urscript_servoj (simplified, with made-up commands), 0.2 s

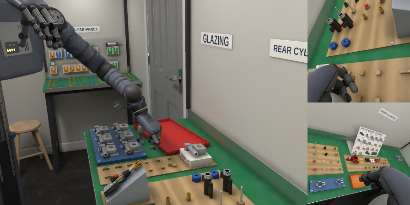R joints 98 59 -66 126 78 -97 63, 460 -217 511, 0 0 -100, 100 0 0, 96, tips 15 -12 123, 21 106 124, 4 106 125, -13 107 122, -28 104 102. L joints 25 40 -49 94 30 -58 30, 515 211 63, -13 4 -99, -96 23 13, 17, tips 17 -25 106, 17 -69 108, 7 -44 74, -10 -40 66, -22 -39 60. Torso joints 874. Base. Camera 1046 -774 566, -43 86 -27, 90 44 -3
right: servoj([1.7165, 1.0293, -1.1548, 2.2007, 1.3546, -1.7003, 1.1052])
right: rq_move(0)
right: set_thumb([0.015, -0.012, 0.123])
right: set_index([0.021, 0.106, 0.124])
right: set_middle([0.004, 0.106, 0.125])
right: set_ring([-0.013, 0.107, 0.122])
right: set_little([-0.028, 0.104, 0.102])
left: servoj([0.4390, 0.6909, -0.8480, 1.6436, 0.5232, -1.0154, 0.5239])
left: rq_move(211)
left: set_thumb([0.017, -0.025, 0.106])
left: set_index([0.017, -0.069, 0.108])
left: set_middle([0.007, -0.044, 0.074])
left: set_ring([-0.010, -0.040, 0.066])
left: set_little([-0.022, -0.039, 0.060])
set_torso([0.874])
set_base([0.000, 0.000, 0.0000])

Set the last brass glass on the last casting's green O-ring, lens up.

right: servoj([1.7160, 1.0303, -1.1545, 2.2003, 1.3555, -1.6997, 1.1042])
left: servoj([0.5693, 0.6658, -0.9238, 1.4127, 0.8128, -0.8095, 0.0777])
left: rq_move(209)
left: set_thumb([0.017, -0.024, 0.106])
left: set_index([0.017, -0.070, 0.108])
left: set_ring([-0.010, -0.040, 0.065])
set_base([0.000, 0.000, -0.0001])
